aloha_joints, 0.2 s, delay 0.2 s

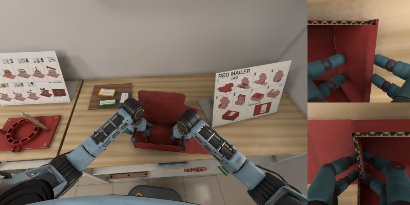R joints 17 21 -48 100 22 -90 -42, 402 -97 23, 11 0 -99, 0 100 0, 0, tips 19 -1 128, 19 12 130, -19 7 128, -19 -7 128. L joints 13 15 -36 98 21 -99 -52, 400 110 36, 0 -2 -100, 0 100 -2, 39, tips 19 27 111, 19 -28 112, -19 -28 112, -19 27 112. Torso joints 798. Base. Head 6 54. Camera 123 7 689, 59 6 -81, 10 -99 0
[0.229, 0.266, -0.629, 1.719, 0.371, -1.731, -0.915, 0.35, 0.019, 0.027, 0.111, 0.019, -0.028, 0.112, -0.019, -0.028, 0.112, -0.019, 0.027, 0.112, 0.298, 0.373, -0.841, 1.738, 0.387, -1.579, -0.730, 0.00, 0.019, -0.001, 0.128, 0.019, 0.012, 0.130, -0.019, 0.007, 0.128, -0.019, -0.007, 0.128, 0.798, 0.000, 0.000, 0.000, 0.102, 0.940]

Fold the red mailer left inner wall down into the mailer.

[0.233, 0.260, -0.650, 1.676, 0.348, -1.701, -0.915, 0.35, 0.019, 0.027, 0.112, 0.019, -0.028, 0.113, -0.019, -0.027, 0.112, -0.019, 0.028, 0.111, 0.295, 0.370, -0.847, 1.726, 0.374, -1.563, -0.725, 0.00, 0.019, 0.012, 0.121, 0.019, -0.008, 0.121, -0.019, -0.003, 0.123, -0.019, 0.003, 0.124, 0.798, 0.000, 0.000, 0.000, 0.102, 0.940]
